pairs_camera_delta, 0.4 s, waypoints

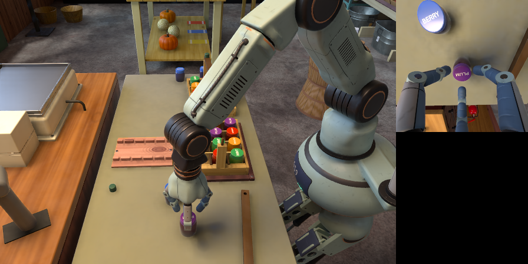R -25 204 768, -2 78 62, 87 32 -37, 49, tips 0 -33 146, 28 16 146, -28 16 146. Base. Camera 715, 1 -78 -63

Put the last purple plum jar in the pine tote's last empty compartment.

position x=+0 y=+17 z=+14 grip=+1 thumb thumb_x=+0 thumb_y=+0 thumb_z=+0 index index_x=+0 index_y=+0 index_z=-1 middle middle_x=+0 middle_y=+0 middle_z=-1 | base forward=+0 left=+0 turn_left=+0.0
